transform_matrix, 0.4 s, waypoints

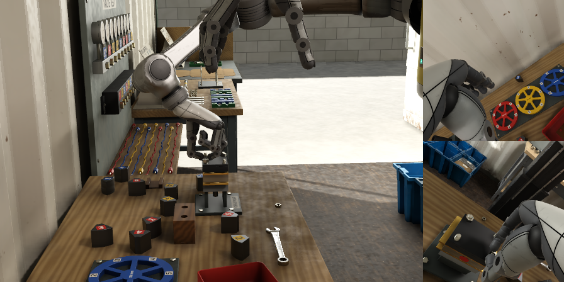R 570 -194 977, 0 0 -100, -100 4 0, 1, tips 18 38 122, 19 61 124, 7 49 68, -11 47 60. L 498 342 1266, 0 0 -100, -100 0 0, 104, tips 9 10 133, 25 -112 135, 6 -113 135, -11 -113 131. Base. Camera 570 1071 1349, -1 -97 -25, -100 2 -2
right matrix: -0.043 -0.999 0.003 0.570 -0.999 0.043 -0.003 -0.194 0.003 -0.003 -1.000 0.977; gripper: 0.001; thumb: 0.018 0.038 0.122; index: 0.019 0.061 0.124; middle: 0.007 0.049 0.068; ring: -0.011 0.047 0.060
left matrix: 0.002 -1.000 -0.001 0.498 -1.000 -0.002 0.000 0.342 0.000 0.001 -1.000 1.266; gripper: 0.104; thumb: 0.009 0.010 0.133; index: 0.025 -0.112 0.135; middle: 0.006 -0.113 0.135; ring: -0.011 -0.113 0.131
base: 0.000 0.000 0.000

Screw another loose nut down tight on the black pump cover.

right matrix: -0.840 -0.542 0.002 0.571 -0.542 0.840 0.002 -0.193 -0.002 0.001 -1.000 0.974; gripper: 0.000; thumb: 0.018 0.049 0.118; index: 0.021 0.052 0.119
left matrix: 0.002 -1.000 -0.002 0.499 -1.000 -0.002 0.001 0.342 -0.001 0.002 -1.000 1.266
